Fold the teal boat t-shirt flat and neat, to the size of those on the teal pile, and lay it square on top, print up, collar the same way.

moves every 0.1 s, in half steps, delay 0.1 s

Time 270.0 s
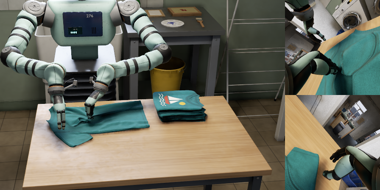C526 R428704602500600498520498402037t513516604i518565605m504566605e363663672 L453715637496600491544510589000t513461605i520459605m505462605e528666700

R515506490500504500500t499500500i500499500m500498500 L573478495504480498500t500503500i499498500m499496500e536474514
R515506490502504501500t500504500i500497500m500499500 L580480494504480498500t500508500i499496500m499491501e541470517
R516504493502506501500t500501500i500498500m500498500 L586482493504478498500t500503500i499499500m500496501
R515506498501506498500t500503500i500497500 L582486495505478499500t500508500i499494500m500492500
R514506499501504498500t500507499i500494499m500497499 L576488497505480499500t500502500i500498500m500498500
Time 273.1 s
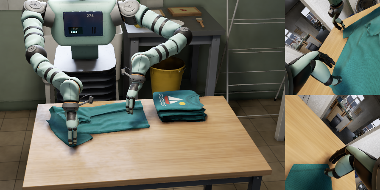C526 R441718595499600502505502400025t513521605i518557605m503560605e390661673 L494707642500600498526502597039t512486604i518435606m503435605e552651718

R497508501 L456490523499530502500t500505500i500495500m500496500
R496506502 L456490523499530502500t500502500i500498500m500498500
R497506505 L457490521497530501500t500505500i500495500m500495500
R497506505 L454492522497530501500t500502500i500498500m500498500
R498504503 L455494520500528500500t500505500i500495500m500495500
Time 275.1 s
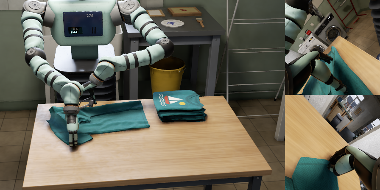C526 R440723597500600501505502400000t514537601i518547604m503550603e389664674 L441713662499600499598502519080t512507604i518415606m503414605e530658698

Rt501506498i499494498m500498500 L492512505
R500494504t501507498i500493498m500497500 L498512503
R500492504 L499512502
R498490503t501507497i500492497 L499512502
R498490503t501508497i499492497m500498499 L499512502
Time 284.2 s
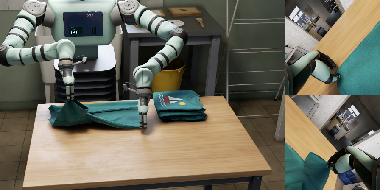C526 R434687626501600490517490402000t514537602i518546605m504546604e359662672 L506719630500600503487497599022t513477604i518444605m504442605e546650709

R501498503 L498510503t501493498i500505499m500503499
R501498503 L498508503t500499500i500501500m499500500
R501496503 L499506502t500495499i500503499m500501500
R501496503 L498502503t499502502i500499501m500502501
Lt500499500i500502500m500501500
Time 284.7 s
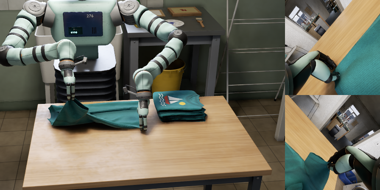C526 R435687626501600490517490402000t514537602i518546605m504546604e359662672 L506722630500600504487496599017t513474603i518446605m503443605e545652709

L499498506t500494499i500505499m500503500
Lt501491498i500508498m500504499e499496497
L499498506t501489497i500509498m500504499
L497498505t501489497i500508498m500504499
L499498506t501492497i500506498m500504499
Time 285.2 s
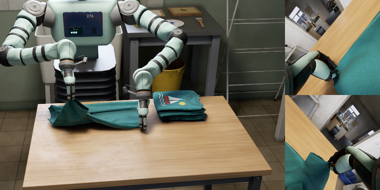C526 R435687626501600490517490402000t514537602i518546605m504546604e359662672 L506722631500600503487497599003t514466602i518453604m503448604e546651709

L498496508t501492497i499506498m500504499
Lt501492497i499507498
L499498506m500503500
Lt501491497m500502500
Lt501490496i500508497
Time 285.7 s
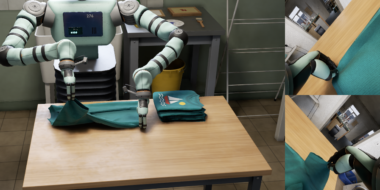C526 R435687626501600490517490402000t514537602i518546605m504546604e359662672 L506722633500600503487497599001t513466602i517454604m503452604e546651710

Lm500502499
Li499509497
Lt501490496
hold
Lm500501500
hold
Lt502489496
Lm500501500
R498494503498500499500 L500492504
R498492508 L501486505498500499500m500502500
R498492511497500501500 L499484506i500510497
R497494510496500500500 L499482506496500500500t502489496i500510496
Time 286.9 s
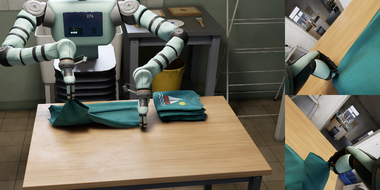C526 R435687627501599489517489402000t514537602i518546605m504546604e359662672 L506721633500600503487497599000t513465603i517453605m503453604e547651710

R497494510 L499480509t502488496
R498492508498500499500 L501480510496500500500i499510496m500502499
R498492508498500499500 L500480512494500499500
R497492510496500500500 L499480513494500499500i499511496
R497492510 L500478516491500499500t502488495
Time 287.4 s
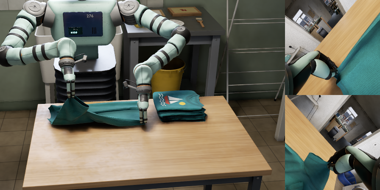C526 R434686628502599487517487402000t514537602i518546605m504546604e358662673 L507717635501600499487501599000t512465603i517453605m503454604e549649713

R498494508497500501500 L499476518489500498500m501502499
R499492509498500499500 L500474519488500497500i500512495
R498492511497500498500 L498476520485500498500
L499484513
hold
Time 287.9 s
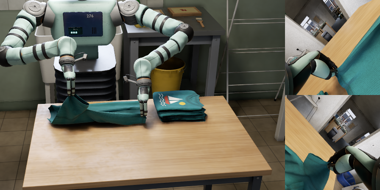C526 R434684630502599483517483403000t514537602i518546605m504546604e357663673 L507711639502599487487513598000t512465603i517453605m504455603e553647718

hold
hold
L499496502498500499500
hold
hold
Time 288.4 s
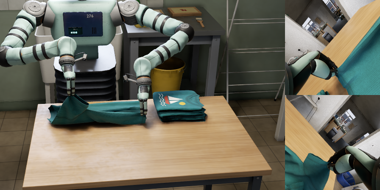C526 R434684630502599483516483403000t514537602i518546605m504546604e357663673 L507711639502599486487514598000t512465603i517453605m504455603e554647719

hold
hold
R498496508 L497484510
R498496515 L496470519497500501500
R498496520497498501500 L495468520496500500500
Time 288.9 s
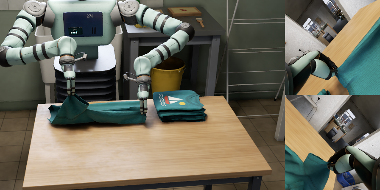C526 R434684631502599483516483403000t514537602i518546605m504546604e357663673 L507708640502599486487515598000t512465603i517453605m504455603e554647720

R497498521 L495472520496500500500
R497498521498498499500 L496478519496500500500
R496498523498498499500 L497482517496500500500
R496498526498496499500 L496486519496500500500
R496498526498496499500 L496490519494500499500
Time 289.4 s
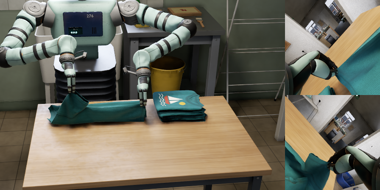C526 R434684637503598481518481404000t514537602i518546605m504546604e356665674 L506703645503598481487519597000t512465603i517453605m504455603e557644723

R496502530496496500500 L497496517494500499500e503498507
R497508533496496500500 L497502517494500499500
R495516536496496500500 L494508518494502499500
R493522540496494500500 L495512516494500499500
R493528540497494498500 L497514517494500499500
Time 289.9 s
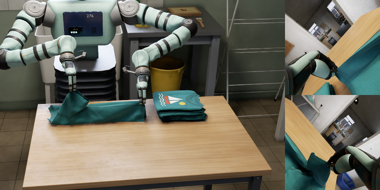C526 R433688645504597477523477405000t514537602i518546605m504546604e353668676 L506704650504597475487525596000t512465603i517453605m504455603e558644726

R493532540497494498500e483518518 L497516517494500499500
R494534538496494500500e484516516 L496516514494500499500
R496534535497494498500 L496514514494500499500
R496532530498494499500 L497514512494500499500
R495530527498494499500 L497514512494500499500
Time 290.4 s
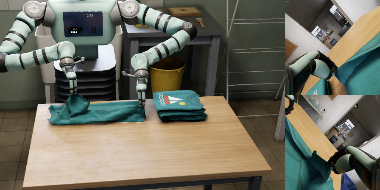C526 R432697655507596474528473408000t514537602i518546605m504546604e349674682 L505709653505595469488531594000t512465603i517453605m504455603e558649729

R495530527498496499500 L497514512496500500500
R495530527498496499500 L497512512496500500500
R495532525498496499500 L497514512496500500500
R496532523498496499500e489506510 L497514510496500500500
R497534521498494499500e490504508 L498514508
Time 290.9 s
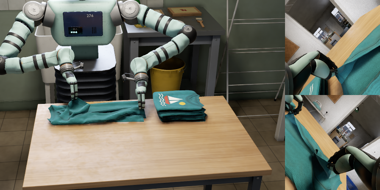C526 R431707662509596473531471410000t514537602i518546605m504546604e345679686 L505713656505594465488535593000t512465603i517453605m504455603e558654731

R498534520e492508509 L499514509498500499500
R496536519498496499500e494508510 L499516509497500498500
R497534517498496499500 L498514508
R497518510m500497499 L497506505
hold
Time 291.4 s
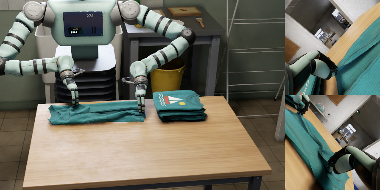C526 R430717667511595471535469411000t514537602i518546605m504546604e343681689 L504718657506593463488537592000t512465603i517453605m504456603e558657733

R499498502t501510496 L499498502
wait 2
Ri499491496
R500488493 L498488499502500501500
R503470476502502501500 L500476496506500501500
R504460463503506502500i498491496 L501468494509500501500
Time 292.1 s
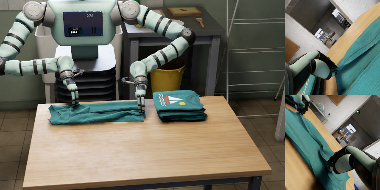C526 R430716666511595472535469411000t514538603i519546605m503546604e343681689 L504717657505593464488537592000t512465603i517453605m504456603e558657733

R505456461503506502500e513474475 L500466493509500501500
R504456463503506502500e514472473 L499468495509500501500
R504456463504506500500e513474475 L499468495508500502500
R503456464504506500500e513476478 L500468493508500502500
R503456464503506502500e515474479 L501468494509500501500
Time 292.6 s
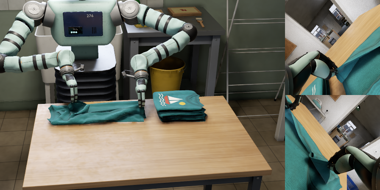C526 R432705655508596475530474408000t513538602i517546605m503546604e346675683 L505710655504596472487529595000t512465603i517453605m504456603e559650730

R504454465503506502500 L500468496507500500500
R504450465504506500500 L498466496507500500500e500470488
R503448464506506501500 L498466496506500501500
R503446464506506501500 L500464496506500501500
R503444464506506501500 L500466496506500501500
